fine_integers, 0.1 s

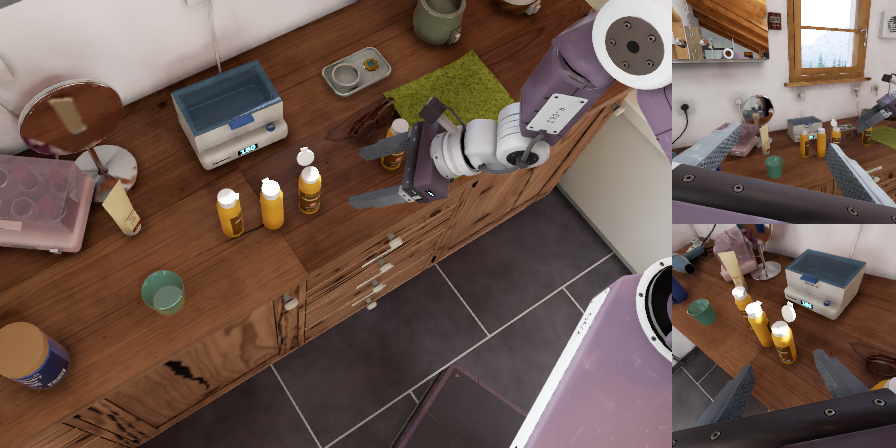R 514 -181 139, 65 30 -69, 42 -91 0, 77. L 426 289 264, 74 -67 -7, -66 -71 -27, 110. Camera 316 252 965, 20 -37 -90, -81 -58 6
51430,-18131,13865,-26841,-5875,-11391,7700,42603,28931,26365,18389,-10059,19017,11000

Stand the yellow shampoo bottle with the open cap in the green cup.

51442,-18201,13873,-26839,-5872,-11393,7700,42592,28935,26372,18384,-10073,19028,11000
